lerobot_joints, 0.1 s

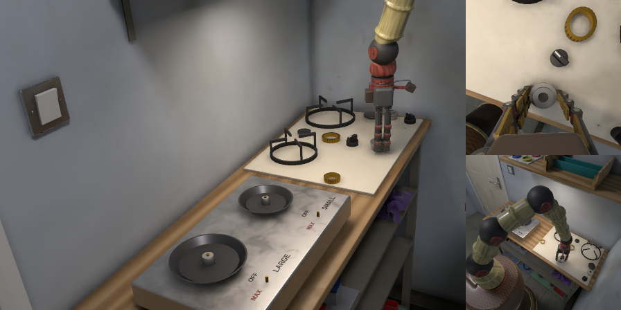R joints 29 33 23 103 0 21 -54, 490 -253 40, 0 0 -100, 42 -91 0, 59. Torso joints 299. Base. Camera 86 1131 699, 51 -74 -43, -84 -53 -10
{"j1.pos": 28.9, "j2.pos": 33.2, "j3.pos": 22.6, "j4.pos": 102.7, "j5.pos": 0.2, "j6.pos": 21.3, "j7.pos": -54.2, "grip.pos": 45, "t1.pos": 299.4, "forward.pos": 0.0, "left.pos": 0.0, "turn_left.pos": 0.0}

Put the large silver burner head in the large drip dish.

{"j1.pos": 28.7, "j2.pos": 32.1, "j3.pos": 22.3, "j4.pos": 103.4, "j5.pos": 0.3, "j6.pos": 22.1, "j7.pos": -54.0, "grip.pos": 40, "t1.pos": 299.4, "forward.pos": 0.0, "left.pos": 0.0, "turn_left.pos": 0.0}
